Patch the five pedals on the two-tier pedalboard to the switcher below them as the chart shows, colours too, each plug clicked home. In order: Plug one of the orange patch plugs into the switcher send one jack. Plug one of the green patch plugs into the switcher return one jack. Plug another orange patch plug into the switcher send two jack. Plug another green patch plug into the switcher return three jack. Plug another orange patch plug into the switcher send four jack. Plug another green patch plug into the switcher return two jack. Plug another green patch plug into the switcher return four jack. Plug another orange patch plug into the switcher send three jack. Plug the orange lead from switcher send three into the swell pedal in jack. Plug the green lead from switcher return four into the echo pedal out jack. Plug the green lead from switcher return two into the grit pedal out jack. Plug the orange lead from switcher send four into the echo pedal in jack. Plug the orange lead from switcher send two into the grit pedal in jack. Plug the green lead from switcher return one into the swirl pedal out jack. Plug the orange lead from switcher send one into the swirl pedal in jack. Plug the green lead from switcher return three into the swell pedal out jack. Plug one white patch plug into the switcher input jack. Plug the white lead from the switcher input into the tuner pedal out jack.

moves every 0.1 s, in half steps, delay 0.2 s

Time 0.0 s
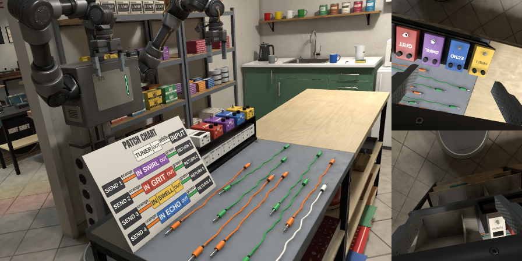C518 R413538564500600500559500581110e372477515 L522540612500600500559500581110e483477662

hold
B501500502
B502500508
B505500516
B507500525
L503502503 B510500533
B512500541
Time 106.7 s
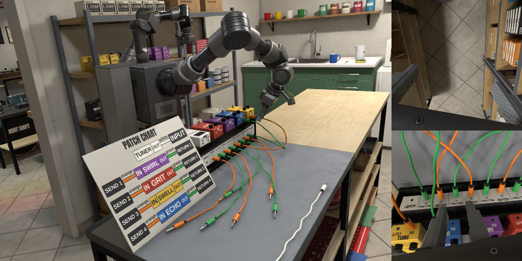C518 R564601568457586526459506409028e536506539 L486546768500600500440500580110e427484746

R546504334519460517500
R542508325517456516500e603606572
R528514322513450515500
R509518326509444514500
R489526340502440509500
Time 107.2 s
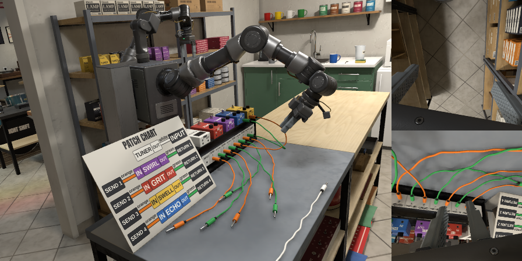C518 R576602526437575518493518402028e558524558 L486547769500600500440500580110e427484746

R473530357497438503500
R459538374493436494500
R446546387493432486500
R435556399494428480500
R430566410495424476500e489450512
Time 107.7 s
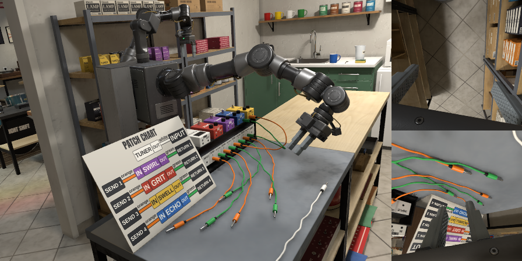C518 R568612488439576478550515415028e561535555 L486547769500600500440500580110e427484746

R431578425497424475500e483460492
R438588441501426476500e475474468
R453582465502434482500e476490460
R468566487501446486500
R484540500500466492500
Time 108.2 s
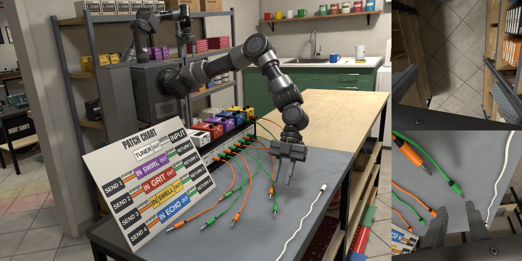C518 R554629473473584453589503455028e557527551 L486547769500600500440500580110e427484746

R493518505501484496500
hold
R500500502500500500500
hold
hold
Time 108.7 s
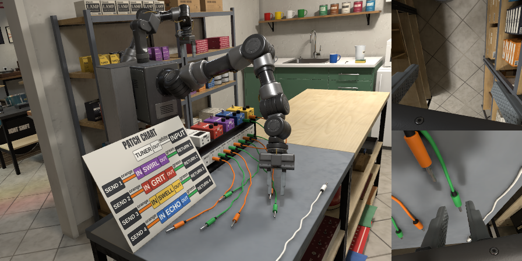C518 R553634473484585450595500470028e556527549 L486547769500600500440500580110e427484746

R494510490500498500500
R491518484
R490526481e490518471
R494528482e485512468
R493530484e487518468
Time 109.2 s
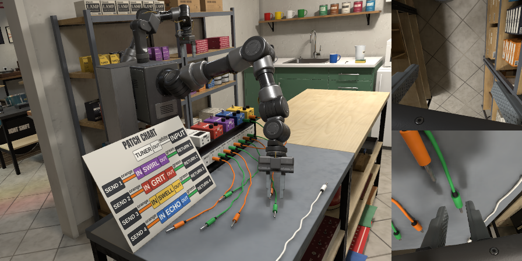C518 R551637470485585449596500471028e555530546 L486547769500600500440500580110e427484746

R495528487
R498518491
R499508496
R500502500
hold
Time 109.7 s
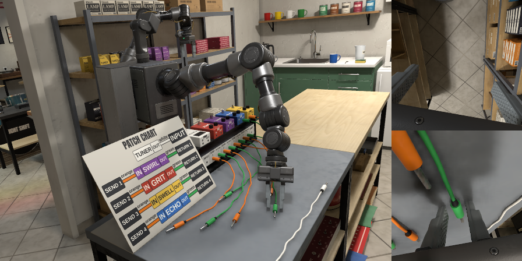C518 R550643467485585450596500471028e553534541 L486547769500600500440500580110e427484746

hold
hold
R500500500500500500472
hold
hold
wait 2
